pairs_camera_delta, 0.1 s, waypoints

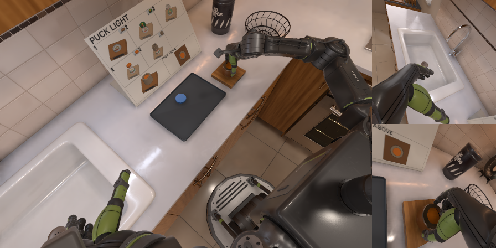R 185 -245 813, 6 44 89, -17 -88 45, 45, tips 16 5 124, 15 88 125, 7 44 73, -10 40 64, -22 40 56. L -143 126 319, -32 -41 85, 73 -68 -6, 96, tips 15 12 123, 21 -106 124, 4 -106 125, -13 -107 122, -28 -104 102. Base. Camera 684, -5 -44 -90

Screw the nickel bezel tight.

R: position x=+1 y=+0 z=-1 rotation rx=-2.2 ry=-15.7 rz=-30.5 grip=+1 thumb thumb_x=+0 thumb_y=+0 thumb_z=+0 index index_x=+0 index_y=+0 index_z=+0 middle middle_x=+0 middle_y=+0 middle_z=+1 ring ring_x=+0 ring_y=+0 ring_z=+2 little little_x=+0 little_y=+0 little_z=+2 | L: position x=+2 y=+0 z=-1 rotation rx=+0.0 ry=-0.1 rz=+0.0 | base forward=+0 left=+1 turn_left=+0.0
